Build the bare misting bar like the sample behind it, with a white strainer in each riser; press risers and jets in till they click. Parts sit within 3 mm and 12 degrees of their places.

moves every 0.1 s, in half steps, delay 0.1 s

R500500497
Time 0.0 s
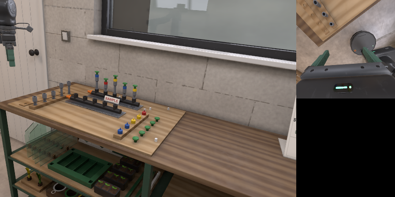C520 R353561486500600500559500419110e345470396

B503498502
B509493507
R502502496 B518485513
B528478519
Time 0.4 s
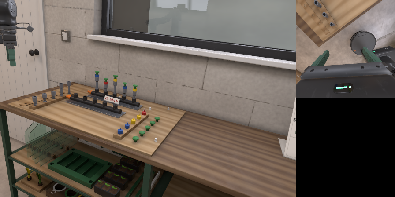C520 R354561487500600500560500420110e347470396

B537473525
B543468529
B547464533
B551462536
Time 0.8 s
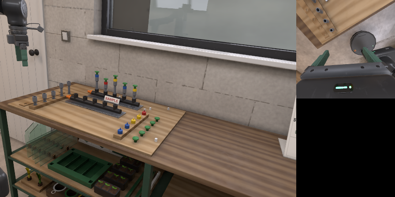C520 R365560490500600501566501425110e362470402

B554462537
B555462537
B553463536
B549465534
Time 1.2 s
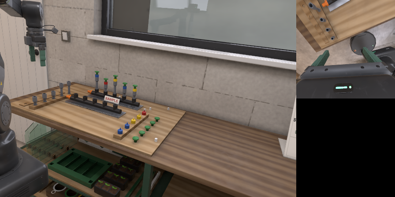C520 R378561501500600500574500433110e384470413

B543468530
B537473525
B529479520
B520485514
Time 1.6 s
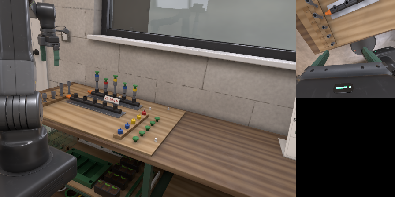C520 R388561509500600500579500439110e402470423

B510492508
hold
hold
hold
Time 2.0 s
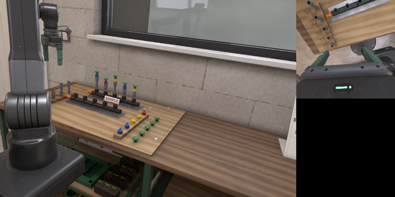C520 R389561510500600500581500441110e407470425

hold
hold
hold
hold
R495510504500498500460
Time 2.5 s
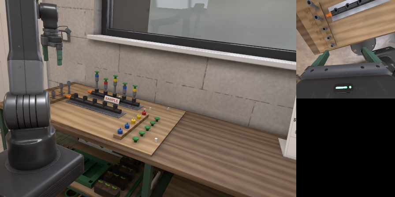C520 R389561511500600500581500441110e407470426

R487524510500498500460
R474546521500496500460
R463564531500492500500
R457574537500490500460
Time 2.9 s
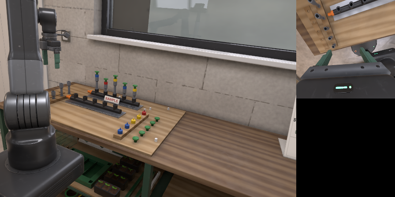C520 R385568514500600500582500443080e405472430

R454576541501488502469
R455578538501486502500
R457582537500486500500
R460584534502488499500
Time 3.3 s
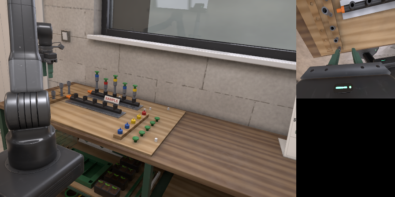C520 R375585523500600499587500451039e396478444

R465584530503490501500
R474574521501490502500
R480560515501492502500
R489542509
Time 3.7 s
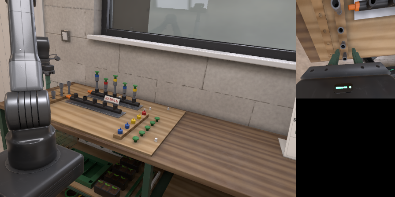C520 R368602529500600499591500458039e388487457

R493526505502498499500
R498510501
R499502498
hold
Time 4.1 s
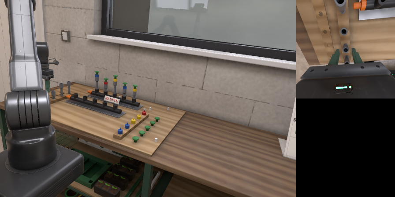C520 R366608530500600500591500459039e385490461

hold
hold
hold
R502496495
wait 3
R501512497
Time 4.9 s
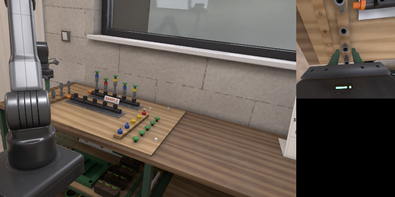C520 R367607530500600500591500459039e385490460

R500524496
R500532496
R500530496
R501524497
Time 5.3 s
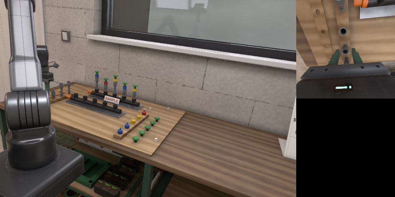C520 R366613529500600500591500459039e384492462

R501514497
hold
hold
R502498499500500500461
hold
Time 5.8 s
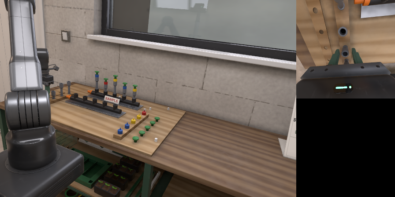C520 R366615529500600500591500459039e383493464

hold
hold
hold
R501498497
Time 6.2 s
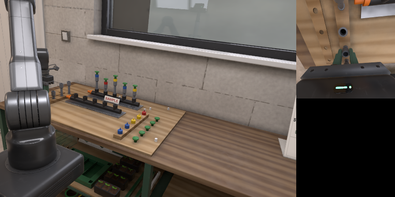C520 R366616529500600500591500459022e383493464

R501494497
R501480497
R505462496
R523442497
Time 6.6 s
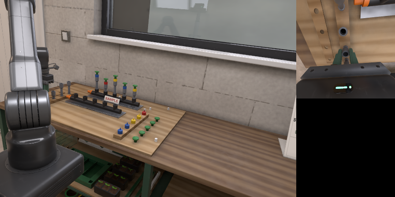C520 R366613529500600500591500459022e384493463

R544432497
R570438497
R591450495
R604464496
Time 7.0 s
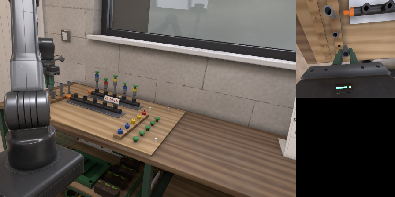C520 R378600529500600500591500459022e391486457

R609472496500500500500
R611480495
R610484493
R610488493
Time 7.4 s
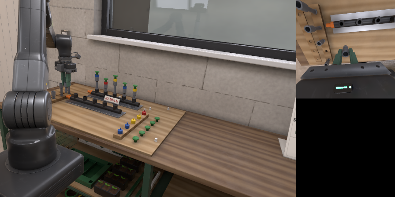C520 R401595529500600500591501459022e402482454

R611492495
R611494495
R611498495
R610500493
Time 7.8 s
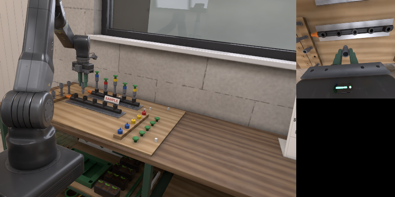C520 R424594528500600500591500459022e412481454

R608504494
R597506494
R581508497
R555506497
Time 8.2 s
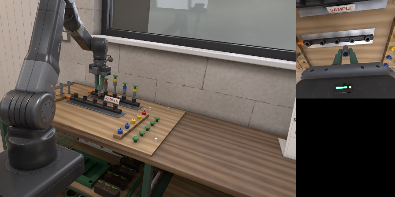C520 R446595527500600500591500459022e422482456

R533504497
R514502496
R504500498
hold
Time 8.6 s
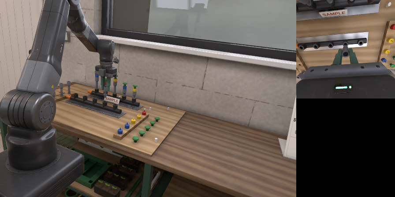C520 R452596527500600500591500459022e425483457

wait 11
R498516494
R496532495
R497534497
R499524498
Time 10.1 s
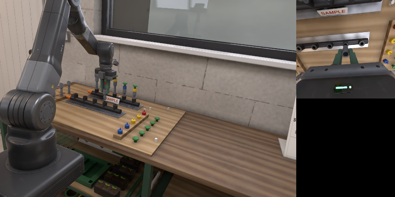C520 R452600527500600500591500459022e425484459

R500522496
R500526496
R499532498
R500532500
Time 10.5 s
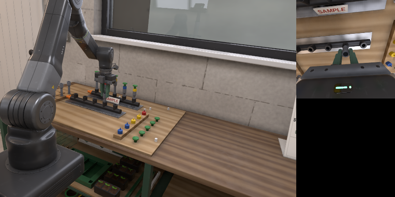C520 R452606527500600500591500459022e426486462

R499526498
hold
hold
hold
R498508496
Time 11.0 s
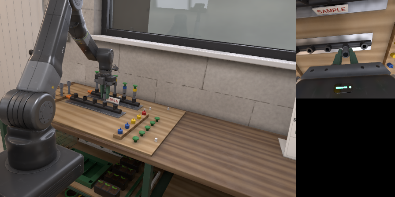C520 R452607527500600501591500459022e426487463

R498496496
R498494496
hold
hold
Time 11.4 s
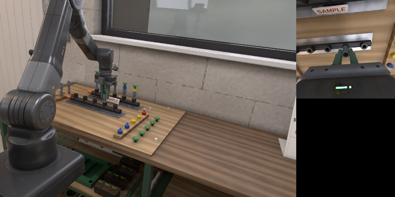C520 R452607527500600501591500459022e426486462

R499494498498500501510
hold
hold
hold
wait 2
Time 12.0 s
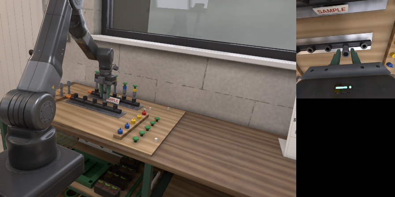C520 R452606527500600501591500459032e426486462

R501486497
R500460496
R487446501500500500507
R464450513
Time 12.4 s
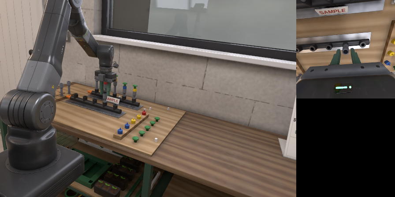C520 R452601527500600500591500459032e426485460

R437464526
R413476536
R398486542
R394492542
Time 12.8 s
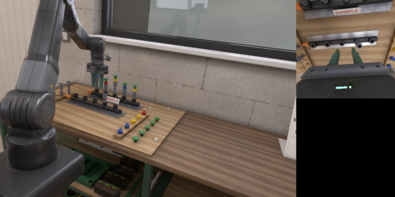C520 R437594533500600500591500459039e420483458

R394498542
R394500542
R395502544
R395506544
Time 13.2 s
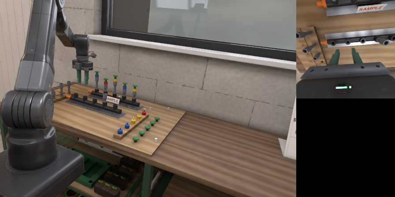C520 R414594543501600500591499459039e410487463

R395508544
R395510544
R401510539
R414512533
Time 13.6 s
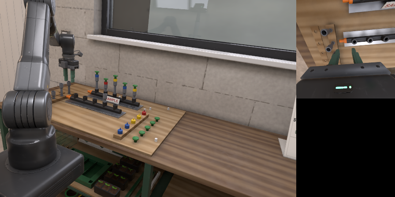C520 R391596553500600500591499459039e399493470

R435510525
R457508516
R477504507
R492500501
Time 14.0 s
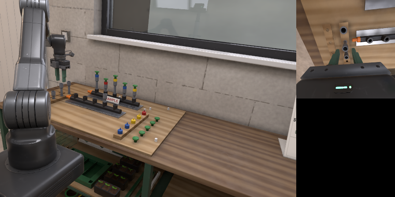C520 R378599558500600500591500459039e391500475

hold
hold
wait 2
R504498498
hold
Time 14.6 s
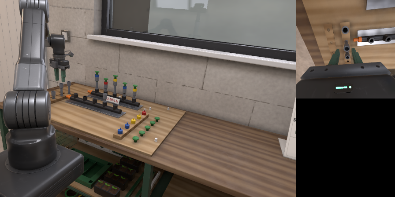C520 R378599558500600500591500459039e391500475

hold
hold
R503510497
R507524497
R507534497
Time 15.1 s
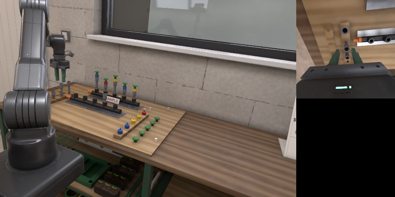C520 R378599558500600500591500459039e391500475

R503534497
R501526497
R501514497
R501504497
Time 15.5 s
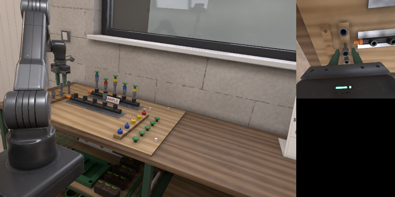C520 R379607558500600500591500459039e390503478

hold
R501498497500500500461
R501498497
hold
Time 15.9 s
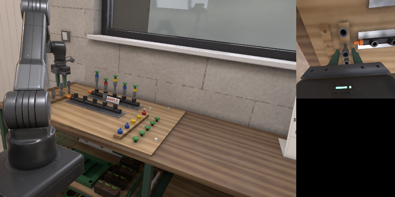C520 R379607558500600500591500459035e390503478

hold
R501494497
R501480497
R503460497
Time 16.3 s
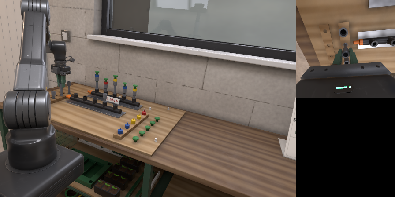C520 R379607558500600500591500459022e390503478

R516436491
R535424485
R563430474
R583444466
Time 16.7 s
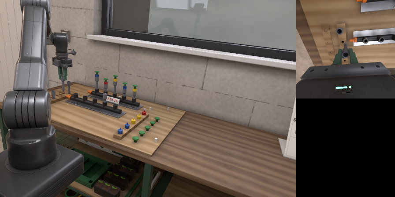C520 R384594556500600500591500459022e393497473

R587464464
R578482468
R555496477
R535500485
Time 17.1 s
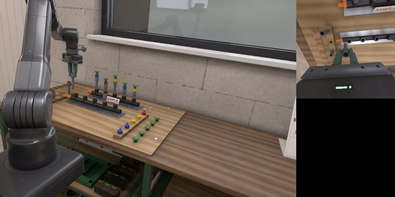C520 R401587550500600500591500459022e402490466

R516500491
hold
hold
hold
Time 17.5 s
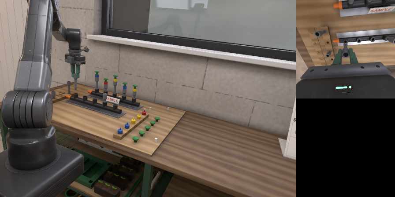C520 R404588549500600500591500459022e404489465

R502516499
R504532498
R502534499
R501524497
R501522497
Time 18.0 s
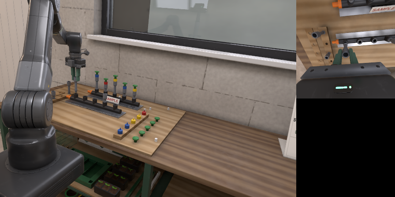C520 R404593549500600500591500459022e404490467

R501524497
R501530497
R501530497
R503526497
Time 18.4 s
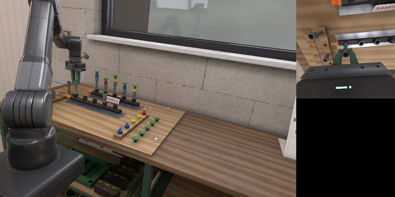C520 R404598549500600500591500459022e404492469

hold
hold
hold
R503508497
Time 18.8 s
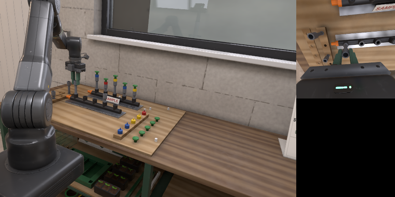C520 R404598549500600501591500459022e404492470

R503496497
R503494497
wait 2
R503494497500500500510
hold
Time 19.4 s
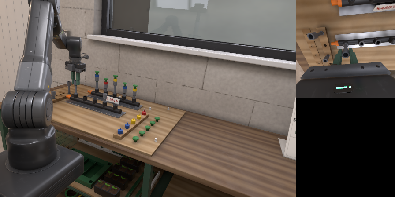C520 R404598549500600501591500459022e404492469

hold
hold
R499484498
R499460498
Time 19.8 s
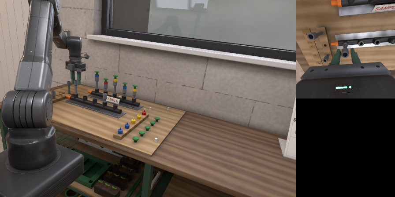C520 R405598549500600501591500459032e404491469

R490446496500500500507
R471452493
R443476489
R416504485
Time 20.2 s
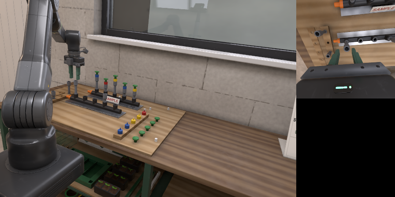C520 R402589548500600500591500459039e403489465

R404530483
R407550484
R422560485
R441564488
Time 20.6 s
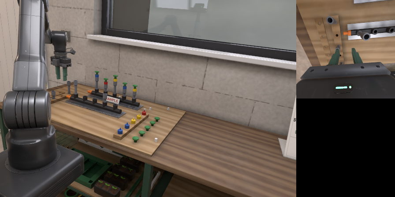C520 R383594546500600500591500459039e394491465

R462554492
R481538495
R491520495
R498506496
